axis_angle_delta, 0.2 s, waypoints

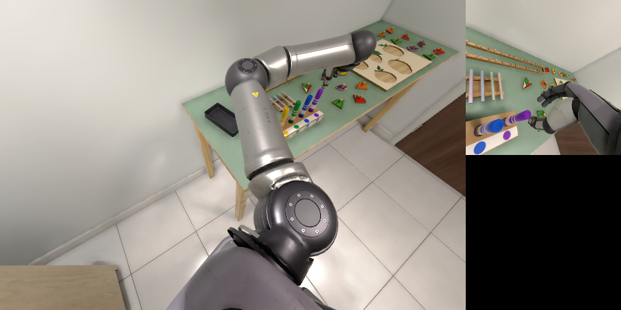R 218 -679 180, 2 -5 -100, 38 -92 6, 29, tips 13 19 104, 20 61 105, 5 61 105, -8 34 55. Base. Head -48 58. Camera 96 -54 579, 35 -39 -85, -75 -66 0

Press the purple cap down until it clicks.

position: 0.0 0.0 -0.1; rotation: 0.63 0.54 -0.56 0.1; gripper: 2.2; thumb: 0.0 0.3 0.0; index: 0.0 -0.6 0.0; middle: 0.0 -0.5 0.0; ring: 0.0 0.0 0.0
base: 0.0 0.0 0.0
head: 0.1 0.0
